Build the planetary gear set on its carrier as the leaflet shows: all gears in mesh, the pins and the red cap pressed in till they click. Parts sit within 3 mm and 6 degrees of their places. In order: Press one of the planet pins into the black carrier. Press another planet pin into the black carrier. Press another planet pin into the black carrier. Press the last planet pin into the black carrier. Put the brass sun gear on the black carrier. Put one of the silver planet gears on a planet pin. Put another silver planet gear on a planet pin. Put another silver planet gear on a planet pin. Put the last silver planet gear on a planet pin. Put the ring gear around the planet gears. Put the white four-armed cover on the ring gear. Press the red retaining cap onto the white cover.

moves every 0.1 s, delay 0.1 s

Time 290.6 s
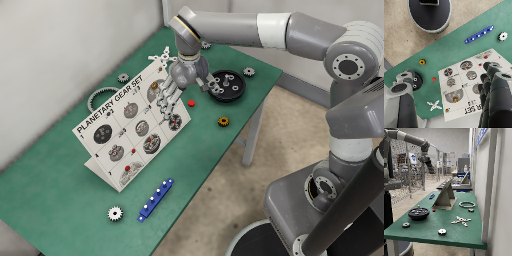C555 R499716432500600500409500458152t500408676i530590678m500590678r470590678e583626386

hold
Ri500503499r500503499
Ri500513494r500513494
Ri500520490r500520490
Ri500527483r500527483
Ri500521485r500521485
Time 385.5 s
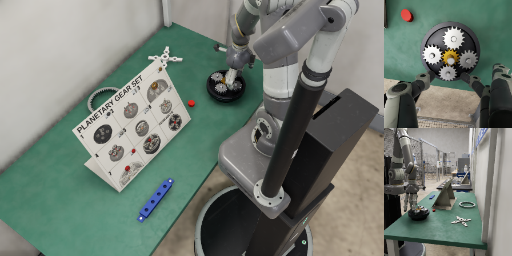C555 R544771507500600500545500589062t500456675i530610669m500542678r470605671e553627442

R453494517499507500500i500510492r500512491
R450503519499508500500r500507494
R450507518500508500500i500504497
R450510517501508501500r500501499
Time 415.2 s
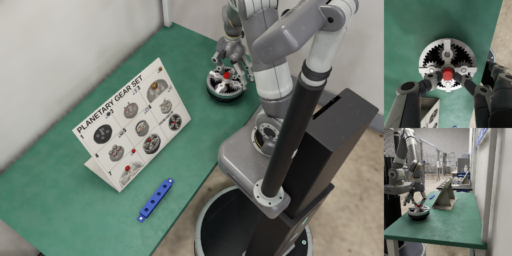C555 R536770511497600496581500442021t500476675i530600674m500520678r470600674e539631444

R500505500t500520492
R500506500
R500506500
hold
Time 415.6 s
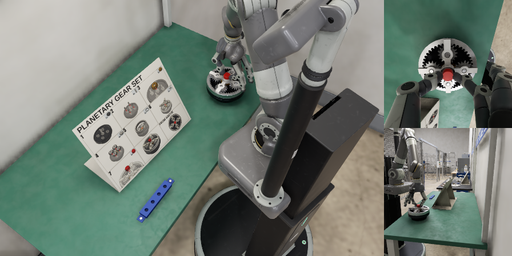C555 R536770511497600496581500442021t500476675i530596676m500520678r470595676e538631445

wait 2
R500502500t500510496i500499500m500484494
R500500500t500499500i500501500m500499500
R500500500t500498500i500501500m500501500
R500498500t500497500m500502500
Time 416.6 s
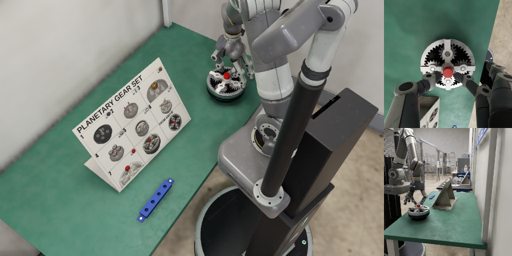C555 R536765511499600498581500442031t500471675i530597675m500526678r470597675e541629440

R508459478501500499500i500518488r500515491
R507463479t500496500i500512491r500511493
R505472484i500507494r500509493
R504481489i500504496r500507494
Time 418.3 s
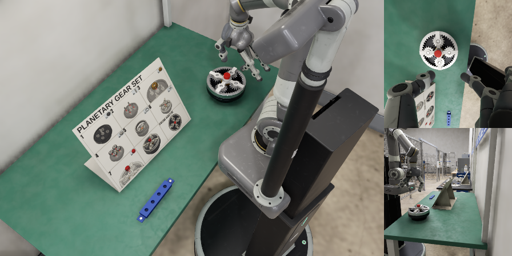C555 R540742500500600500581500442059t500458676i530624657m500540678r470625657e570622421

done
